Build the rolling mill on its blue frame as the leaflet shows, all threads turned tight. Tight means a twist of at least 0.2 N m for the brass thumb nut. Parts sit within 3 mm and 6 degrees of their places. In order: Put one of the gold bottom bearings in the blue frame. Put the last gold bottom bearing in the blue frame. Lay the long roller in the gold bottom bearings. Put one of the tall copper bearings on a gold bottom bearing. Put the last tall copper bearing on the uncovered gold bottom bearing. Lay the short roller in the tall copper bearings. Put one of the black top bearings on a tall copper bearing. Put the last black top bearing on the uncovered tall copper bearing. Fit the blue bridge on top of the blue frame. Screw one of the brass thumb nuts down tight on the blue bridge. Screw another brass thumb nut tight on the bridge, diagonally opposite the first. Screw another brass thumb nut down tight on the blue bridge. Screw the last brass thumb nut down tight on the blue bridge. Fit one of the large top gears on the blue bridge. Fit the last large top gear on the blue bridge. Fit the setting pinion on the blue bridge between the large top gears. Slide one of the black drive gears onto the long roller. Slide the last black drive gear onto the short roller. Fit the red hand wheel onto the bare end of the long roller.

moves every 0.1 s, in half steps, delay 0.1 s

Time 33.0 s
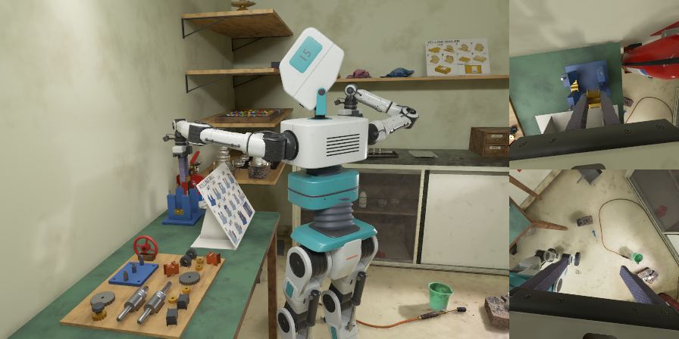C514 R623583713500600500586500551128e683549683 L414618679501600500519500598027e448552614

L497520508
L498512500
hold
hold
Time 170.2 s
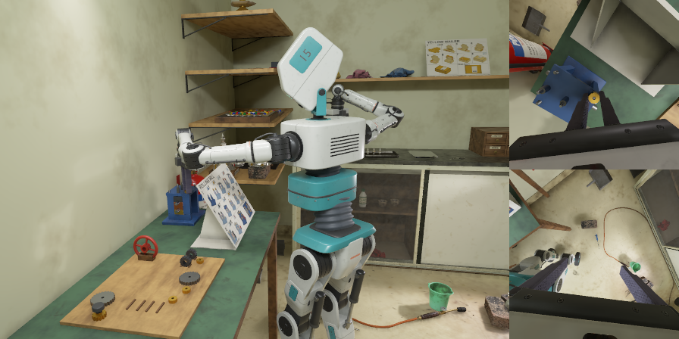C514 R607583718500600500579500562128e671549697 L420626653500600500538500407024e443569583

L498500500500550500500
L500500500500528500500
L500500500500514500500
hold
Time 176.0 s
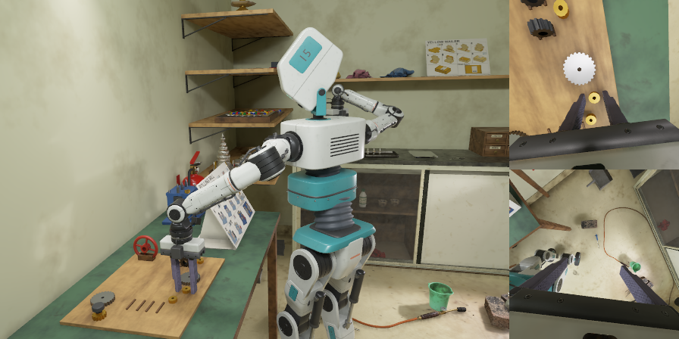C514 R607583718500600500579500562128e671549697 L443660503500600500596500473042e508556494

L500500498500500500460
L500500498500500500460
hold
L500500500500500500468
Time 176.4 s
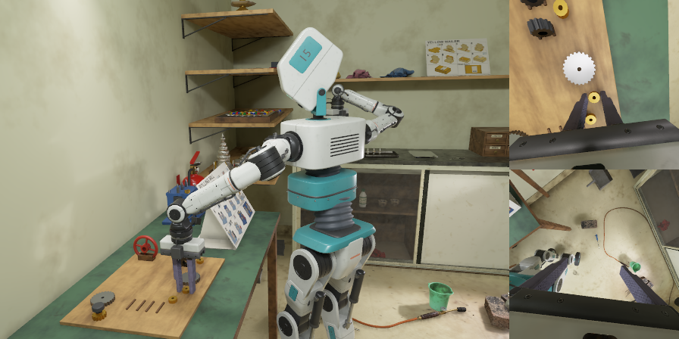C514 R607583718500600500579500562128e671549697 L443660502500600500596500473025e508556494

hold
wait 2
L500482502
L500460502
L500436500
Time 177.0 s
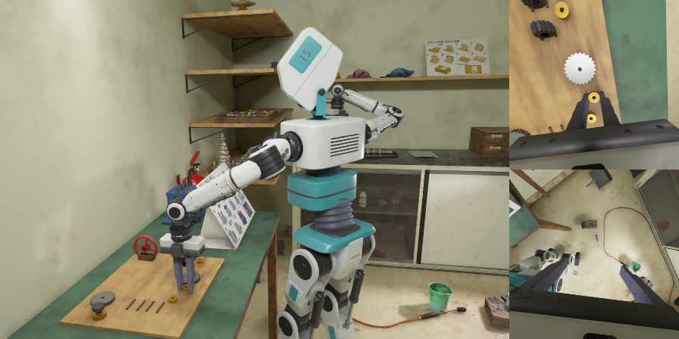C514 R607583718500600500579500562128e671549697 L443658502500600500596500473025e509556494

L500420500e522470501
L500412500e524474501
L502416500e518474503
L500436502e514478503
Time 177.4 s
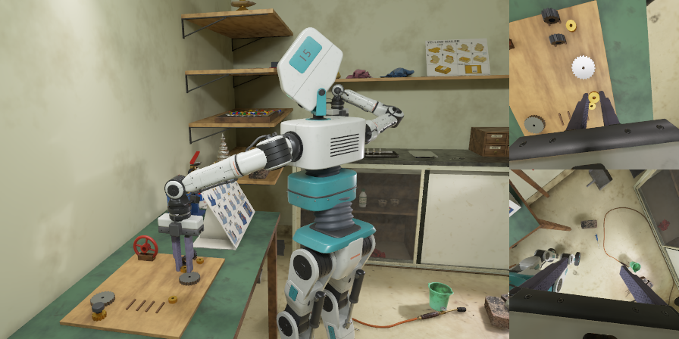C514 R607583718500600500579500562128e671549697 L444638502500600500596500473025e514548494

L500458502e508486502
L500478500
hold
hold
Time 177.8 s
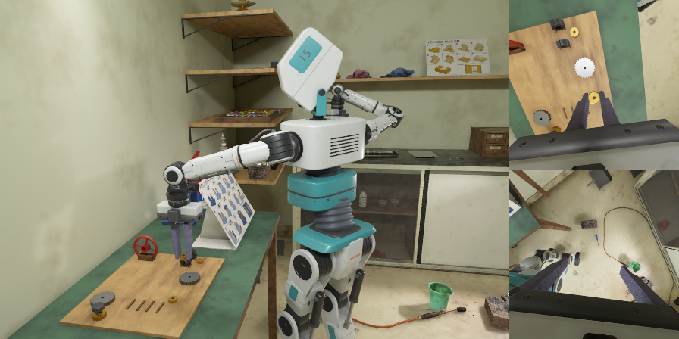C514 R607583718500600500579500562128e671549697 L444632503500600500596500473025e516546494

hold
B500500499
B500500492
B500500478
R502500500 L500500502 B500500462
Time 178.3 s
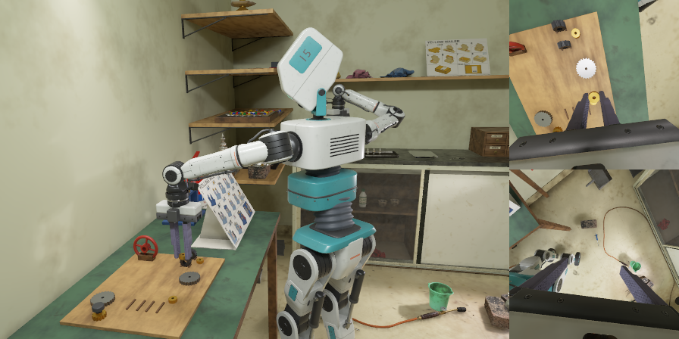C514 R609583718500600500580500560128e672549696 L442632505500600500596500471025e515546495

B500500448
R502500500 L498500502 B500500438
B500500433
B500500432
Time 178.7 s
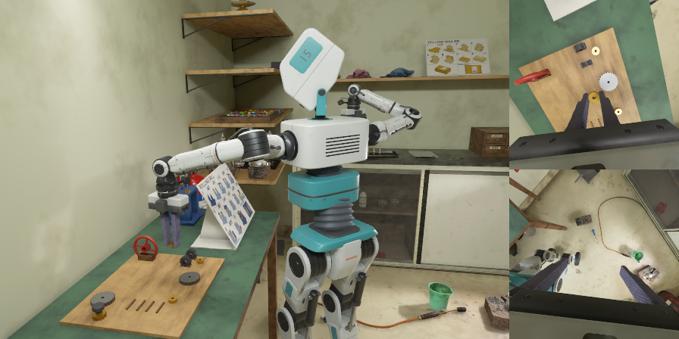C514 R632583709500600500590500544128e690550674 L426632533501600500588500453025e495546509

B500500434
B500500439
B500500449
B500500463
